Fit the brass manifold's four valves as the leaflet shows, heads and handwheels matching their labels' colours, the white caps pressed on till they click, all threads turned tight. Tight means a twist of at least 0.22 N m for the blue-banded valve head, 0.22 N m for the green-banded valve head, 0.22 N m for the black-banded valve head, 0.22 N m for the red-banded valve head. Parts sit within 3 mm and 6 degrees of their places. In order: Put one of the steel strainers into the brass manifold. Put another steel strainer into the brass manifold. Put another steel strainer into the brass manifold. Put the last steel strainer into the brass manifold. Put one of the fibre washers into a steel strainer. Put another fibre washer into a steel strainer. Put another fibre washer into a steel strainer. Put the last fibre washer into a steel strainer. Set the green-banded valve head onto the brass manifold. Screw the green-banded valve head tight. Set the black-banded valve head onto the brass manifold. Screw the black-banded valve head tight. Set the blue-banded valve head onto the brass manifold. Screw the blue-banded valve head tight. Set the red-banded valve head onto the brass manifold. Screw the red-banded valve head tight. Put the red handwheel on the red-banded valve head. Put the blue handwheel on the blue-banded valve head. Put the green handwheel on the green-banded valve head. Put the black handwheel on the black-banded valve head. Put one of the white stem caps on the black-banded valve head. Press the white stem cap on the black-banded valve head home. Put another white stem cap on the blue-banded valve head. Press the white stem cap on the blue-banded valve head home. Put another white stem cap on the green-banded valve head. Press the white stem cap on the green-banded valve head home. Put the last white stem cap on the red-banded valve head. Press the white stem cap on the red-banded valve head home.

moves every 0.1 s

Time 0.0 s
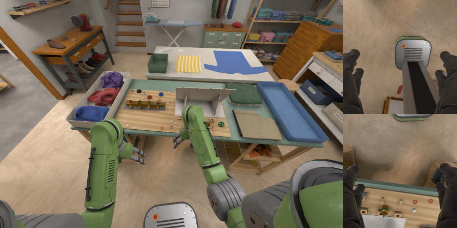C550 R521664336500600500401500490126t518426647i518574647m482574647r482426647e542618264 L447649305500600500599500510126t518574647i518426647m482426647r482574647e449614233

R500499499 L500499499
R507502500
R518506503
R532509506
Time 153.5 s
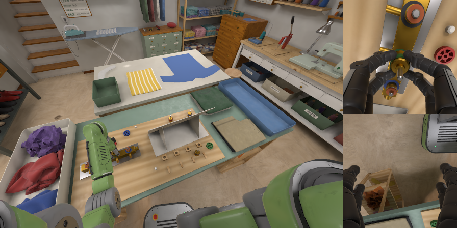C550 R620668263500600500401500490126t518426647i518574647m482574647r482426647e547621249 L410686329500600500448500586010t519513645i518487646m482486646r482514646e439637260

L500499499500554500500t499495498i500510496m500509497r500491497
L500499499500546500500t499494498i500512495m500510496r500489496
L500498499500538500500t499494497i500513494m500512495r500487494
L500499500501534500500t498493497i500515493m500513494r500483493
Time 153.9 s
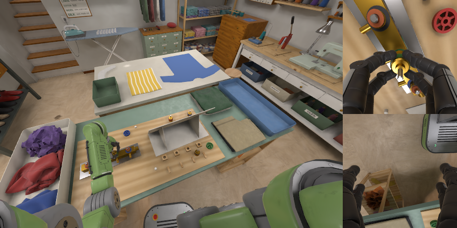C550 R620668263500600500401500490126t518426647i518574647m482574647r482426647e547621249 L411686329500600499515501599008t521511645i518487646m482489645r482515646e440635260

L500499500501533500500r500485494
L499498500500533500500m500511495
L499498500500531500500
L499498500501520501500
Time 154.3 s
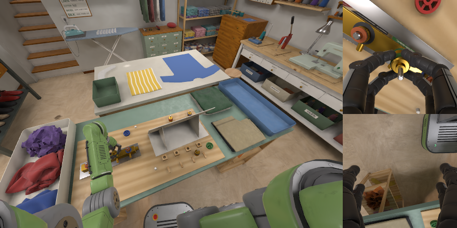C550 R620668263500600500401500490126t518426647i518574647m482574647r482426647e547621249 L411686329501600499558500581007t522508644i518486646m482491644r482513645e440634259

L499498501
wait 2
Lt496497498i500516494m500507496r500488495
Lt496501499i500510496m500502498r500494497
Lt496509501i500499499m500491501r500504500
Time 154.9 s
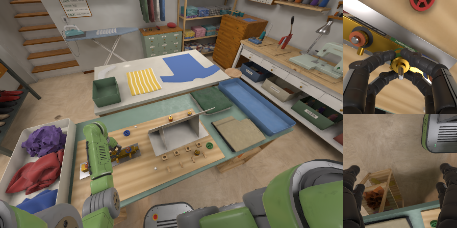C550 R620668263500600500401500490126t518426647i518574647m482574647r482426647e547621249 L411686329500600500562500578006t523508644i518486646m482493644r482512645e440634259

Lt496515503i500491501m500484503r500512502
Lt496515503i500490501m500482503r500513502
L498499500500501500500t498511501i500492500m500484502
Lt499504500i500496500m500493500r500504500
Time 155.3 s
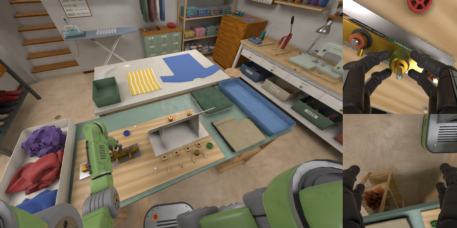C550 R620668263500600500401500490126t518426647i518574647m482574647r482426647e546621249 L410685330500600500563500577033t519525647i518476647m482476647r482524647e439634259

Li500499500m500499500
Lt500499500m500502500
Li500501500
Lt500499500
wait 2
Lt500496500i500505500m500505500r500495500
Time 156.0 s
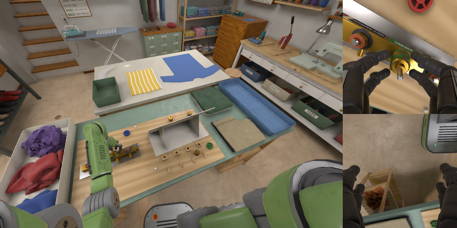C550 R620668263500600500401500490126t518426647i518574647m482574647r482426647e547621249 L410685329500600500564500577033t519525646i518475647m482475647r482525646e440634259

hold
Lt500496500i500505500m500505500r500495500
L500499499500501500500t500496500i500505500m500505500r500495500
Lt500496500i500505500m500505500r500495500
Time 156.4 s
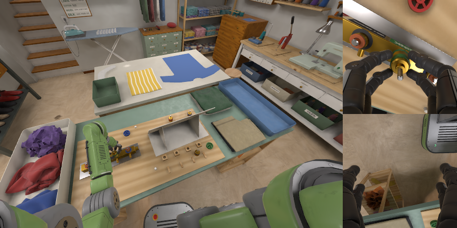C550 R620668263500600500401500490126t518426647i518574647m482574647r482426647e547621249 L410685329500600500564500577023t519520646i518481647m482481647r482519646e440634259

Lt500496500i500505500m500505500r500495500
Lt500496500i500505500m500505500r500495500
L500499499500501500500t500496500i500505500m500506500r500501500
Lt500499500i500504499m500504499r500496499
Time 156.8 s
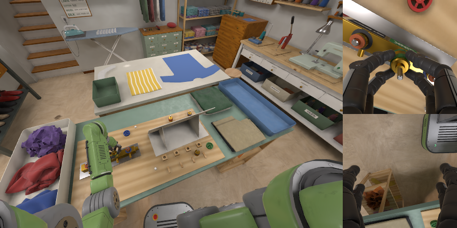C550 R620668263500600500401500490126t518426647i518574647m482574647r482426647e547621249 L410685329500600500565500576015t519516647i518485647m482485647r482517647e439634259

L500500499500502500500t500495498i500510496m500510496r500489496
L500500499500509500500t500493496i500512494m500512494r500485494
L500500500500517500500m500511495r500487495
L500499500500521500500t500493497i500512495r500486495
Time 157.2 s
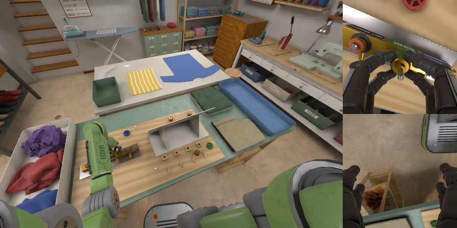C550 R620668263500600500401500490126t518426647i518574647m482574647r482426647e547621249 L410686329500600499574501567012t519514645i518486646m482488646r482515646e440633259

L500498500501521500500i500514494m500511495r500485494
L500498500501513500500t499493497i500515494m500513494r500485494
L500498500t498493497i500516493
Lr500485494
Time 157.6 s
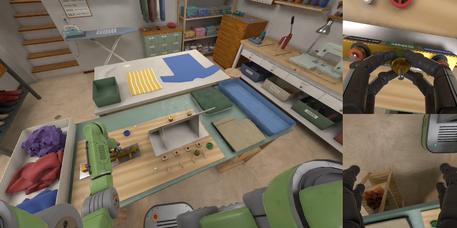C550 R620667263500600500401500490126t518426647i518574647m482574647r482426647e547621249 L410686329500600500586500552009t521512645i518487646m482490645r482513646e440633259

hold
L500498501500503500500
L500498500500511500500
L500498500501519500500
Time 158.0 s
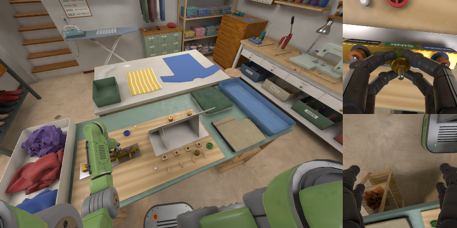C550 R620668263500600500401500490126t518426647i518574647m482574647r482426647e547621249 L410686329500600499590500543009t522511644i518486646m482491645r482513646e440633259

L500498501501523500500
L500498501500523500500
L501497502500516500500
L501497502
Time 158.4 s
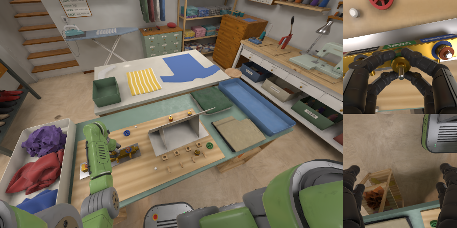C550 R620667263500600500401500490126t518426647i518574647m482574647r482426647e547621249 L410686329500600499598500520007t524508644i518485646m482495644r482510645e440632259

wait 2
Lt496498499i500515495m500504497r500491496
Lt496504501i500505498m500495500r500500499
Lt496512502i500495500m500484502r500511501
Lt496515503i500491501m500481503r500514502
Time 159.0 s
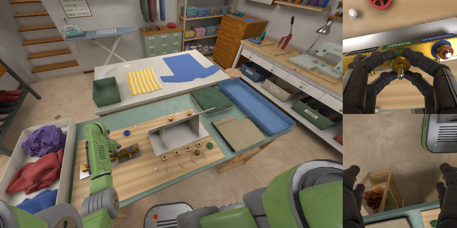C550 R620667263500600500401500490126t518426647i518574647m482574647r482426647e547621249 L411686329500600499598500520016t522515645i518482647m482492644r482512645e440632259

Lt498512501i500492500m500480503r500515502
Lt498506501m500489501r500509501
Lt498502500i500498500m500497500r500503500
Lt499499500m500501500
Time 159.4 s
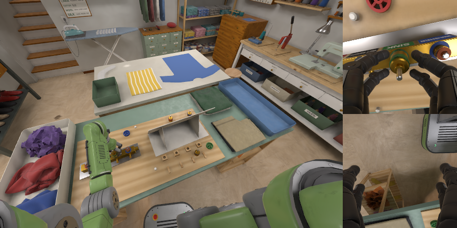C550 R620668263500600500401500490126t518426647i518574647m482574647r482426647e547621248 L410685329500600499598500519035t519526647i518475647m482473647r482526647e440631259

Lr500499500
Lr500499500
hold
hold
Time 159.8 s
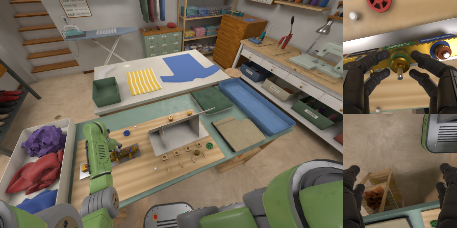C550 R620668263500600500401500490126t518426647i518574647m482574647r482426647e547621249 L410685329500600500598500518033t519524647i518475647m482475647r482525647e440631259

L500487499
L502474499
L509468500500496500500
L519470500500491500500
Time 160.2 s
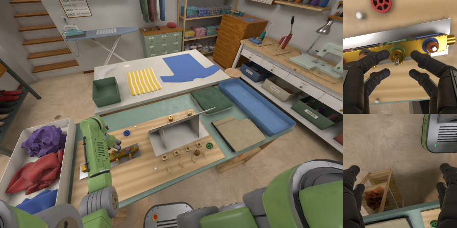C550 R620668263500600500401500490126t518426647i518574647m482574647r482426647e547621249 L413675330500600500597500523033t519524647i518475647m482475647r482525647e440628259

Re500501500 L535479501500488500500e509490496
L548491500500487499500
L553497495500487499500
L554500489499487500500
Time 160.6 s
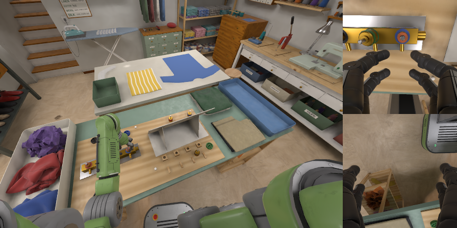C550 R620668263500600500401500490126t518426647i518574647m482574647r482426647e546622248 L433671329499600500591501541033t519524647i518475647m482475647r482525647e445628256

L551500482499487499500
L548500475500487499500
L547500471500486499500
L548500471500486499500
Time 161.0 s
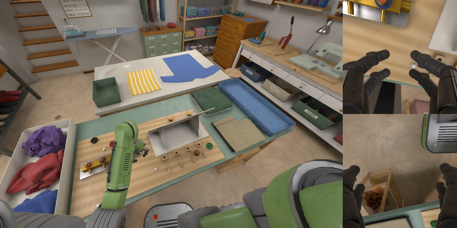C550 R620668263500600500401500490126t518426647i518574647m482574647r482426647e547622249 L455671319499600500581501559033t519524647i518475647m482475647r482525647e449630246

L549500473500487499500
L550500477499487499500
L552501484499486499500
L554501492499486499500
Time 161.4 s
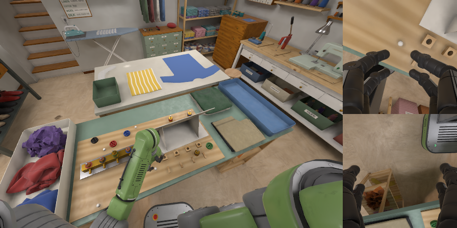C550 R620668263500600500401500490126t518426647i518574647m482574647r482426647e546622249 L477671310499600500567501574033t519524647i518475647m482475647r482525647e450633242

L554501502499487499500
L553500511500487499500
L553499516500486498500
L552499519500486498500
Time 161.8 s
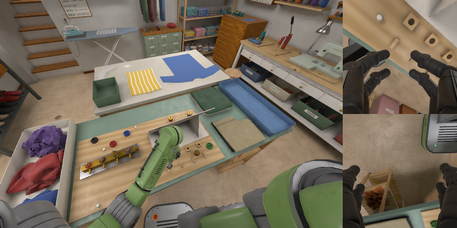C550 R620668263500600500401500490126t518426647i518574647m482574647r482426647e546622249 L501672315499600499551501586033t519524647i518475647m482475647r482525647e458634254

L552499519500486499500
L552499518500487499500
L551499520501487499500
L548499524501487499500
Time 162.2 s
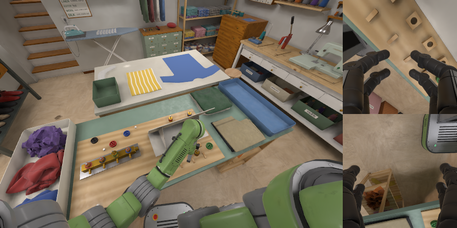C550 R620668263500600500401500490126t518426647i518574647m482574647r482426647e546622249 L523672324498600499532502595033t519524647i518475647m482475647r482525647e473632267

L544499530501486498500
L539501533501487498500
L531511525501488499500
L522522514501490499500
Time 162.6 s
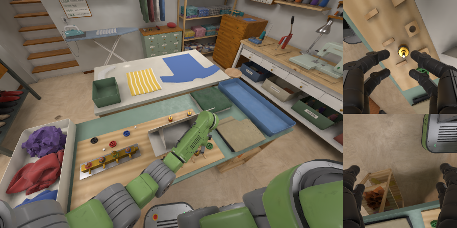C550 R620668263500600500401500490126t518426647i518574647m482574647r482426647e546622248 L539676335498600498514502599033t519524647i518475647m482475647r482525647e487624280

L512526506502493498500
L504524501502496498500
L499515499
hold
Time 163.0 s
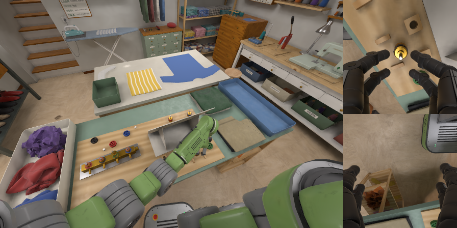C550 R620668263500600500401500490126t518426647i518574647m482574647r482426647e546622248 L541684336499600499509501600033t519524647i518475647m482475647r482525647e488624281

hold
hold
hold
hold
L498499500
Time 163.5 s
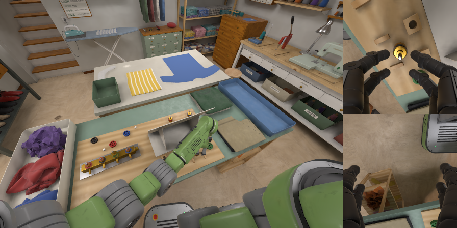C550 R620668263500600500401500490126t518426647i518574647m482574647r482426647e546622248 L541684336500600499509501600033t519524647i518475647m482475647r482525647e488624281

hold
hold
L499500499
hold
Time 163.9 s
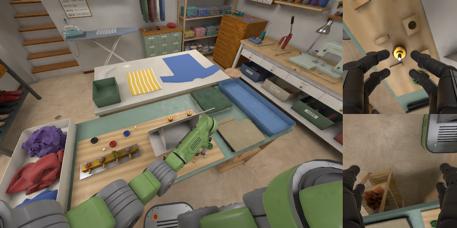C550 R620668263500600500401500490126t518426647i518574647m482574647r482426647e546622248 L541685337500600499509501600033t519524647i518475647m482475647r482525647e488624281

L499501499e501506501
L499506499
L499514498
L500518498
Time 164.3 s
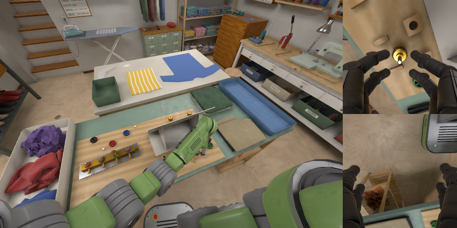C550 R620667263500600500401500490126t518426647i518574647m482574647r482426647e546621248 L541687336500600499509501600033t519524647i518475647m482475647r482525647e488624281

L499522498
L499519499
L499517499
L500513499
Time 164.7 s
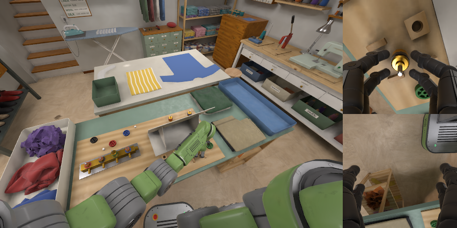C550 R620667263500600500401500490126t518426647i518574647m482574647r482426647e546622248 L541696336499600499509501600033t519524647i518475647m482475647r482525647e488624281

L499510499
L499505499
hold
hold
Lt500497500i500503500m500503500r500497500
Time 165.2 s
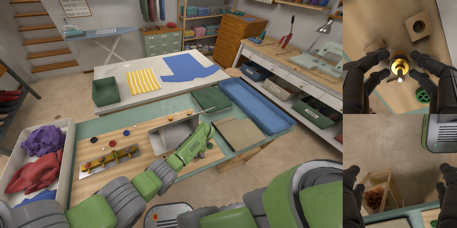C550 R620667263500600500401500490126t518426647i518574647m482574647r482426647e546622248 L541698336500600499509501600033t519524647i518475647m482475647r482525647e488624281

Lt500495500i500506500m500505500r500495500
Lt500495500m500505500r500495500
Lt500495500i500506500m500505500r500495500
Lt500495500i500506500m500505500r500495500
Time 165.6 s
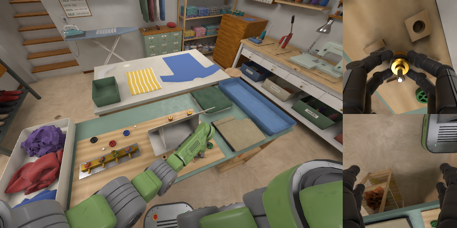C550 R620667263500600500401500490126t518426647i518574647m482574647r482426647e546622248 L541698336500600499509501600020t519518647i518482647m482481647r482519647e488625281

Lt500495500i500506500m500505500r500495500
Lt500495500i500506500m500505500r500495500
Lt500501500i500501500m500506500r500495500
Lt500497498i500505497m500504498r500496498
Lt500493497i500511495m500510496r500491496
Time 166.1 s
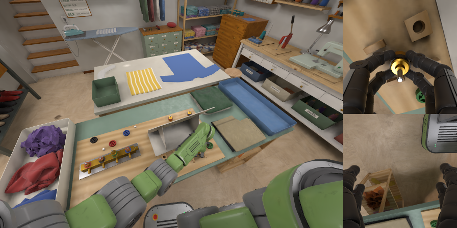C550 R620667263500600500401500490126t518426647i518574647m482574647r482426647e546622248 L541698336500600499509501600016t519516647i518485648m482485648r482516647e488625281

Lt500491497i500512495m500510495r500490495
Lr500490496
hold
hold
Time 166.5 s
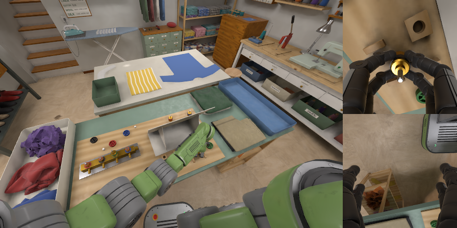C550 R620667263500600500401500490126t518426647i518574647m482574647r482426647e546622248 L541698336500600499509501600012t519514646i518486646m482486646r482515646e488625281

hold
hold
hold
L499498498
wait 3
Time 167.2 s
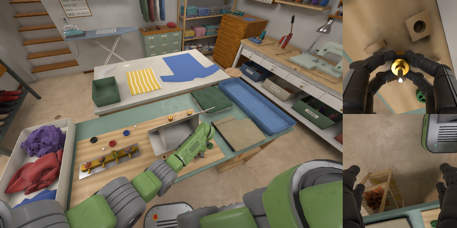C550 R620667263500600500401500490126t518426647i518574647m482574647r482426647e546622248 L541698336500600499509501600012t519514646i518486646m482486646r482515646e488625281

L499491499
L499481499500499500500
L497469499500492500500
L493459498500484500500t499492497i500512496m500510496r500489496
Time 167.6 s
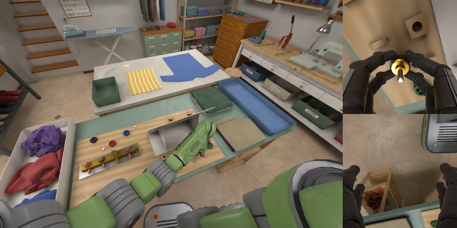C550 R620667263500600500401500490126t518426647i518574647m482574647r482426647e546621248 L540690336500600500504500600012t519514646i518486646m482486646r482515646e487625280

L486456496500480500500t499491496i500514495m500512495r500488495
L479458494500478500500t499490496i500515494m500513495r500486495
L468468491499478501500
L459479489499478501500
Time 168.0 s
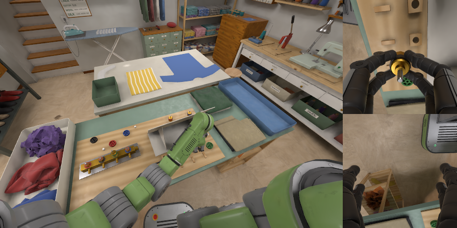C550 R620667263500600500401500490126t518426647i518574647m482574647r482426647e546621248 L532673334501600501473500596011t519514646i518487646m482486646r482514646e482628277

L454489488499477501500
L452494486499477501500
L452498485499478501500
L452500484499478501500
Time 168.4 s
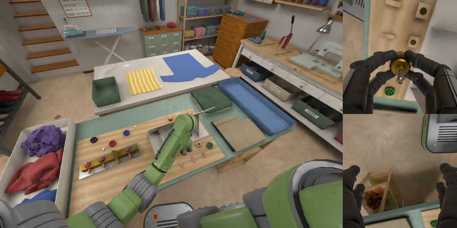C550 R620667263500600500401500490126t518426647i518574647m482574647r482426647e546621248 L512670328501600501442500582011t519514646i518487646m482486646r482514646e470634269

L452500483499477501500
L452500483499477501500
L452500484499478501500
L452501486499478501500
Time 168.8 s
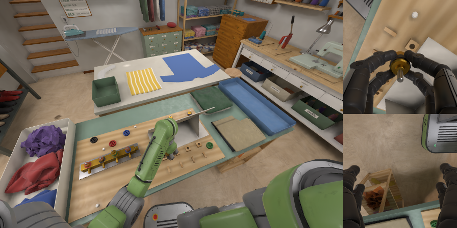C550 R620667263500600500401500490126t518426647i518574647m482574647r482426647e547622249 L491670322501600500418501558011t519514646i518487646m482486646r482514646e458635258

L451501489499477501500
L450501492499477501500
L449500496499478501500
L450500502500478501500
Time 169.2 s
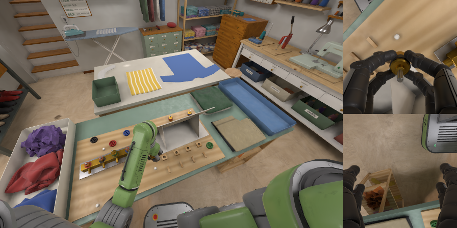C550 R620667263500600500401500490126t518426647i518574647m482574647r482426647e547622249 L470670318501600500404501528011t519514646i518487646m482486646r482514646e451635249

L451501508500477501500
L451501513499477501500
L453500517499478501500
L455500521500478502500
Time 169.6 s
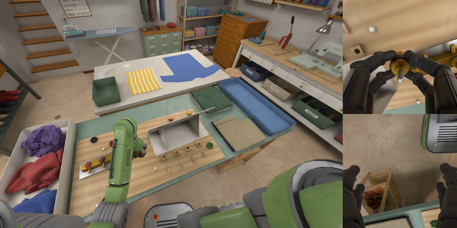C550 R620667263500600500401500490126t518426647i518574647m482574647r482426647e547622249 L452670323501600499400501498011t519514646i518487646m482486646r482514646e448635252

L456500524500477502500
L457500526500477501500
L457499526500477501500
L457499526501477501500
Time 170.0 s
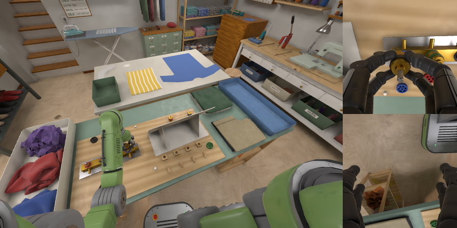C550 R620667263500600500401500490126t518426647i518574647m482574647r482426647e547622249 L431670335501600499408500461011t519514646i518487646m482486646r482514646e444634264

L455499522501478501500
L454499517501478501500
L452499507501478501500
L451499497501477501500
